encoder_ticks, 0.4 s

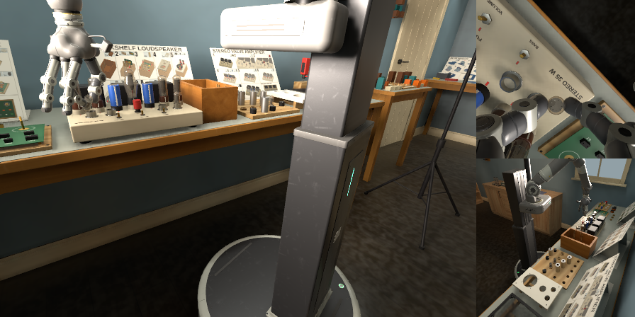R joints -22 46 25 104 -49 45 -56, 480 352 947, 7 -5 -100, -43 90 -7, 17, tips 0 -21 176, 30 99 174, 0 19 178, -30 99 174. Torso joints 883. Base. Camera -289 625 1086, 57 -71 -41, -77 -64 4
1794,2567,2337,3229,1487,2557,1414,17,0,-21,176,30,99,174,0,19,178,-30,99,174,883,0,0,2048

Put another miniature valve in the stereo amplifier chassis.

1870,2600,2427,3227,1428,2586,1022,1,0,-16,174,30,101,174,0,12,176,-30,101,173,883,0,0,2048
